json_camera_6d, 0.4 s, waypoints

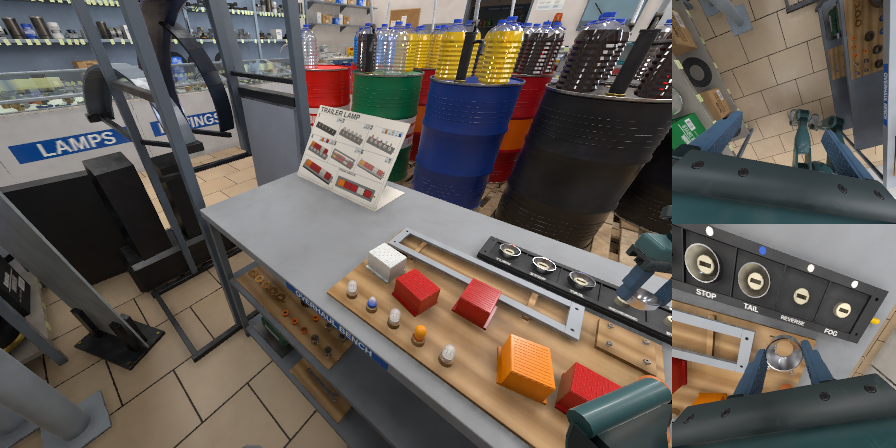R 568 131 487, 0 82 57, 97 13 -18, 46. L -449 7 212, 1 82 58, 96 -17 22, 110. Base. Head -16 35. Camera 483, 0 -82 -57
{"right": {"position": [0.568, 0.131, 0.487], "rotation": [0.228, -0.558, 0.798, 0.974, 0.134, -0.184], "gripper": 0.046}, "left": {"position": [-0.449, 0.007, 0.212], "rotation": [-0.273, -0.552, 0.788, 0.962, -0.168, 0.215], "gripper": 0.110}, "base": [0.000, 0.000, 0.000], "head": [-0.280, 0.611]}

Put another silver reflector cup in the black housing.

{"right": {"position": [0.620, 0.125, 0.538], "rotation": [0.236, -0.558, 0.795, 0.972, 0.132, -0.196], "gripper": 0.036}, "left": {"position": [-0.449, 0.007, 0.211], "rotation": [-0.273, -0.552, 0.788, 0.962, -0.168, 0.216], "gripper": 0.110}, "base": [0.000, 0.000, 0.000], "head": [-0.280, 0.611]}
